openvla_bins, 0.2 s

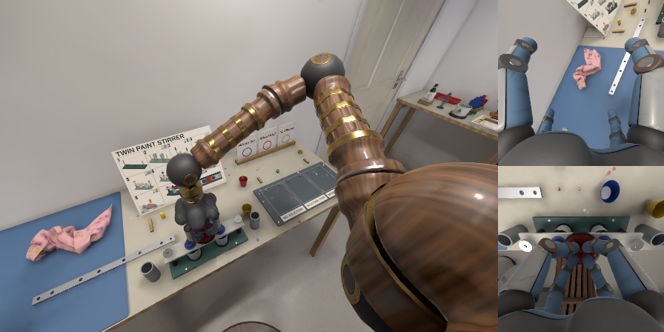R -156 217 655, 0 73 68, 96 19 -21, 17, tips 0 -18 177, 18 -1 178, -1 18 178, -18 -1 178. L -720 243 387, 15 -17 97, 99 -2 -15, 195, tips 0 110 179, 110 0 179, 0 -110 179, -110 0 179. Base. Camera 753, 0 -73 -68

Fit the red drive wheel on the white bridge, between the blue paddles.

128 131 131 128 128 128 3 128 128 128 128 129 128 129 128 128 128 129 128 128 128 128 128 128 128 255 128 128 128 128 128 128 128 128 128 128 128 128 128 128 128
